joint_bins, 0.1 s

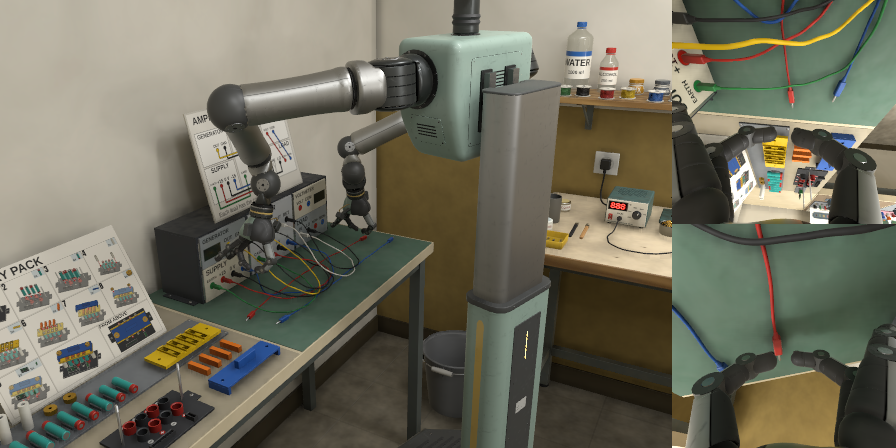R joints 63 10 -97 64 -74 -33 135, 537 -104 31, 12 -23 -97, 98 17 8, 14, tips 0 -17 129, 23 99 132, 0 15 130, -23 102 129. L joints 86 66 -123 113 -69 -25 153, 373 439 119, -1 27 -96, -96 -26 -6, 14, tips 0 17 129, 23 -103 129, 0 -15 131, -23 -103 129. Torso joints 931. Base. Camera -892 1245 815, 70 -61 -36, -66 -75 -3

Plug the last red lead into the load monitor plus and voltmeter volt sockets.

128 128 128 129 127 128 129 27 128 128 128 128 128 128 128 128 128 128 128 128 114 127 134 118 136 127 133 29 128 128 128 128 128 128 128 128 128 128 128 128 127 128 128 128
